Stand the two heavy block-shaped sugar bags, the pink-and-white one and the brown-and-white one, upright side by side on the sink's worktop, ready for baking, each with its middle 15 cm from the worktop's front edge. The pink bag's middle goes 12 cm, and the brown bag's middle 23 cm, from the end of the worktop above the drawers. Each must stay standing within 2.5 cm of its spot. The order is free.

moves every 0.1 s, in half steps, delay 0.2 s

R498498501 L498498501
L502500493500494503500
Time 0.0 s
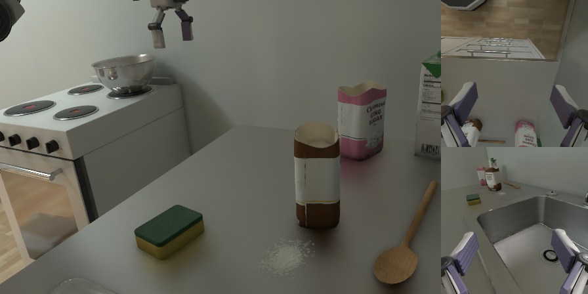C522 R399569285590507543543504410096e329496292 L474531486500600500554500584096e422450540

L511504482498484507500
L525510463494470512500
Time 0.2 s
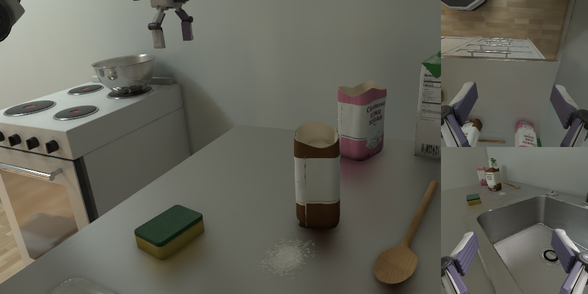C522 R399569285590507543543504410096e329496292 L474531486500600500554500584096e422450540

L536516445491458514500
L545518431488450517500
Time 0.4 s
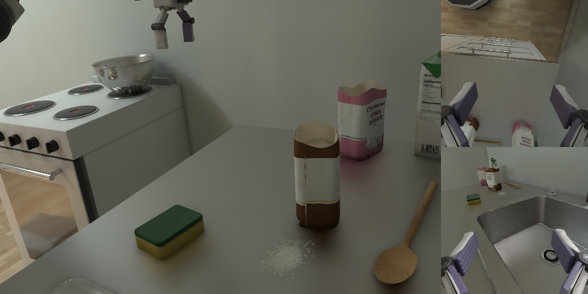C522 R399569285590507543543504410096e329496292 L475531484496600499547503588096e423448536

L550518424486444518500
L552516423484442519500
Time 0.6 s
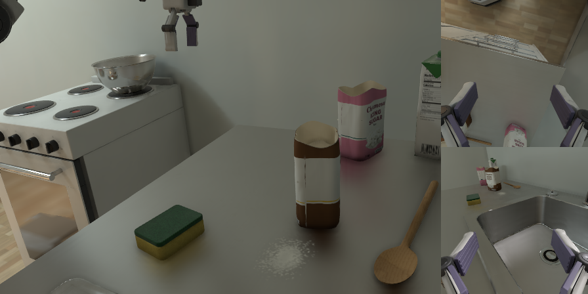C522 R399569285590507543543504410096e329495292 L481534476489599494528509596096e430444521

L549516423484442519500
L549516423484442519500
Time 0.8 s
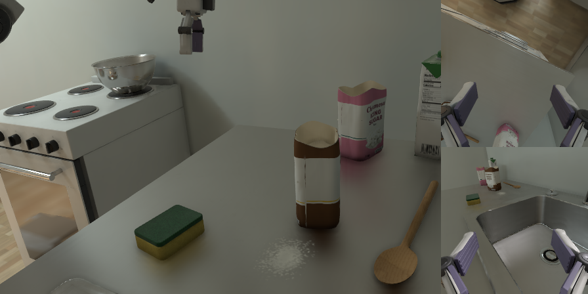C522 R400569285590507543543504410096e329495292 L487536468484598487507515599096e435444511

L551514419483442518500
L553514417483442518500
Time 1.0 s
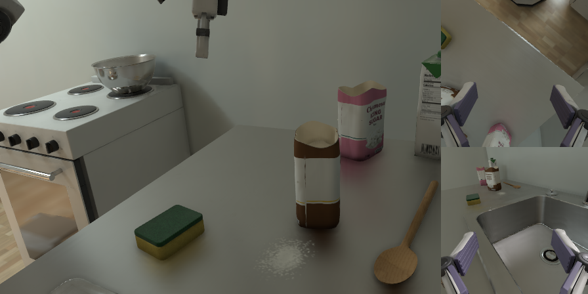C522 R399569285590507543543504410096e329495292 L491537462482596481491518598096e437445506

L553514417482442519500
L554514419482442519500
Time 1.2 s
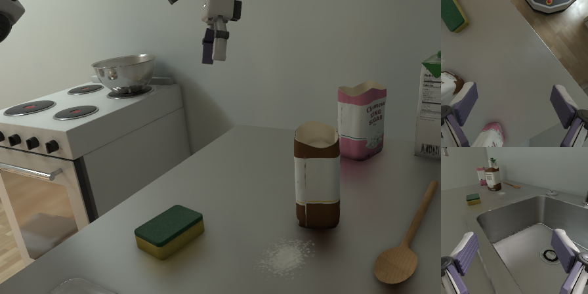C522 R399569285590507543543504410096e329495292 L496538453480594472471521593096e442449498

L554514419482442519500
L554514419482442519500
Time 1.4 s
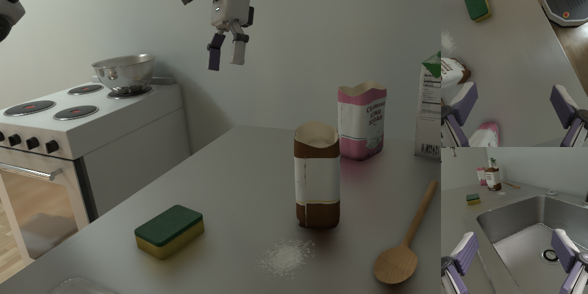C522 R399569285590507543543504410096e329495292 L504540442480590461446523581096e447456488

L556512418480442520500
L556512418481442522500
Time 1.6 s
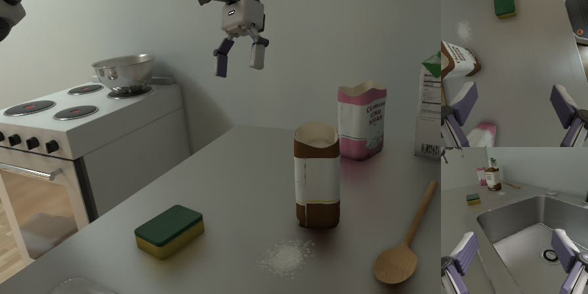C522 R399569285590507543543504410096e329495292 L508542436482587455434523571096e449458485

L556512418481444522500
L557514419480444520500
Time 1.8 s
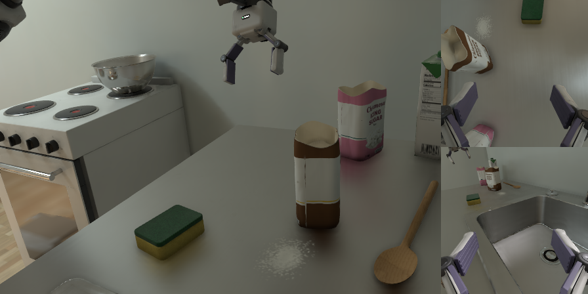C522 R399569285590507543543504410096e329495292 L514543428485583447419521555096e452464479

L557512419480442520500
L554512422480444520500
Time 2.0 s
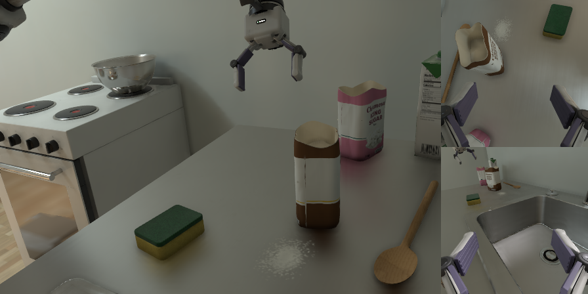C522 R399569285590507543543504410096e329495292 L521545417491578438407515533096e455474471

L550510424479446518500
L545510436481452514500
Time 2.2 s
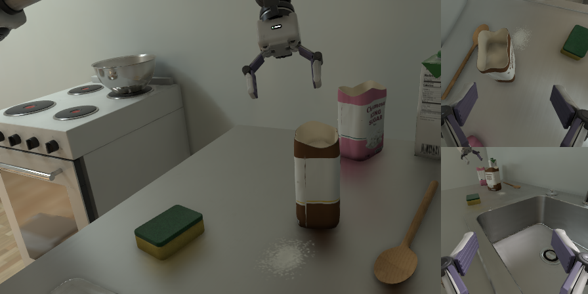C522 R399569285590507543543504410096e329495292 L526546411496575434402511518096e455478469

L533506455486464511500
L519502473490478507500
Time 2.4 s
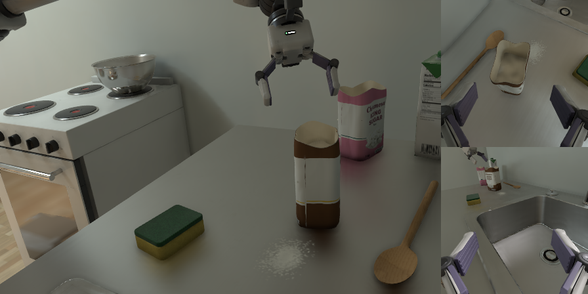C522 R399569285590507543543504410096e329495292 L531548403503570429400505500096e456485464

L507498492494490502500
hold
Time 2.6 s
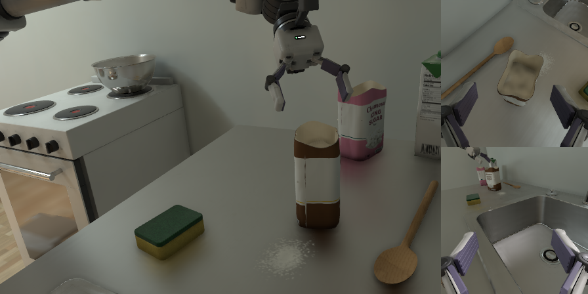C522 R399569285590507543543504410096e329495292 L535549398509567427401500488096e456491461

L496496505
hold
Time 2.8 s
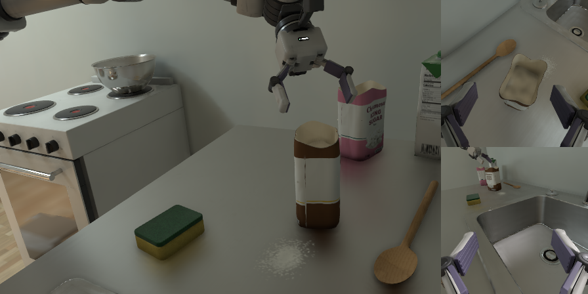C522 R399569285590507543543504410096e329495292 L535549398510567426401500487096e456492461

hold
hold
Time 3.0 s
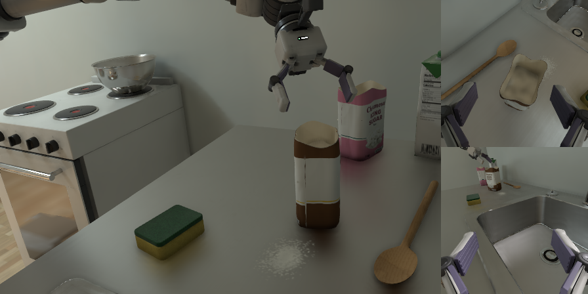C522 R399569285590507543543504410096e329495292 L535548398510567426401500486096e456491461

L494498505
L492498506
hold
L494496505
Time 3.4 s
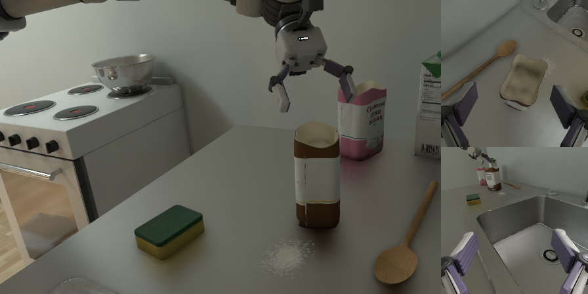C522 R399569285590507543543504410096e329495292 L535549398510567426401500486096e456491461

hold
hold
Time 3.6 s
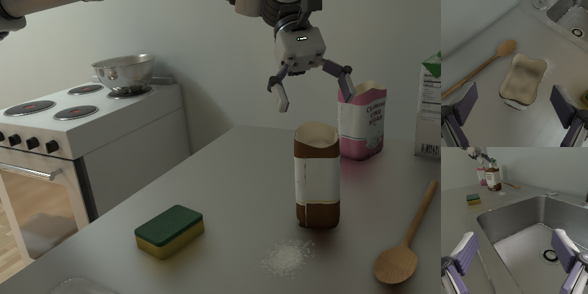C522 R399569285590507543543504410096e329495292 L535549398510566426401500486096e456490461

L496512498497498500500
L497530492496496501500
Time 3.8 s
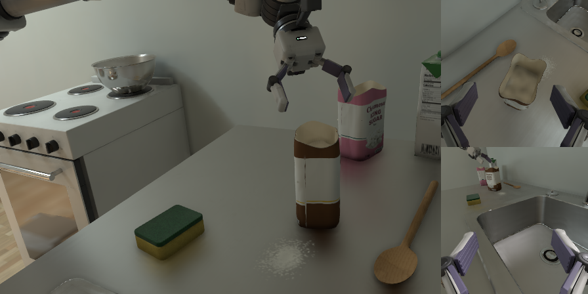C522 R399569285590507543543504410096e329495292 L535548398510566426401500486096e456490461

L494550485494494499500
L493562478493494498500
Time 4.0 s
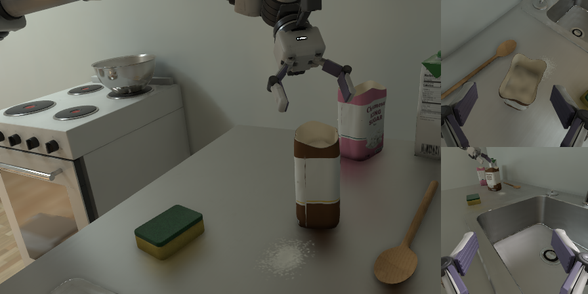C522 R399569285590507543543504410096e329495292 L535550397511566425401500486096e456492461

L491568474493496498500
L489566476
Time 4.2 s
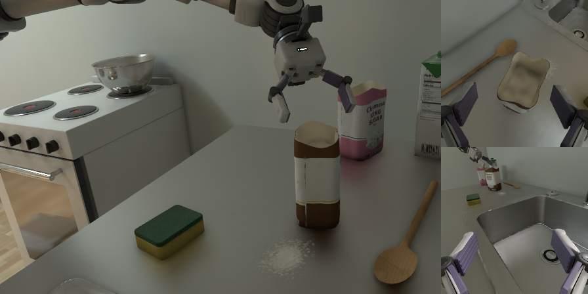C522 R399569285590507543543504410096e329495292 L535554396512565425401500484096e456493460

L490554483
L492538489500500500460
